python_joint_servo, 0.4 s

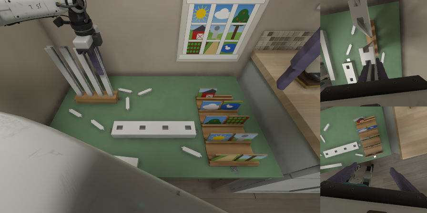R joints 132 38 -104 100 -56 98 -120, 406 -172 1165, 0 0 -100, 0 -100 0, 128. L joints 108 65 -116 78 -80 82 -56, 490 477 944, 0 0 -100, 92 40 0, 19. Torso joints 380. Base. Head 24 53. Camera 138 30 1341, 55 24 -80, 41 -91 0
right.servo_j([2.304, 0.671, -1.808, 1.741, -0.975, 1.709, -2.098])
right.gripper.move(0.128)
left.servo_j([1.885, 1.130, -2.032, 1.361, -1.401, 1.428, -0.976])
left.gripper.move(0.019)
torso.move(0.380)
base.move(0.000, 0.000, 0.000)
head.move(0.419, 0.926)

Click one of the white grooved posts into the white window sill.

left.servo_j([1.922, 1.131, -2.013, 1.359, -1.399, 1.483, -0.977])
left.gripper.move(0.000)
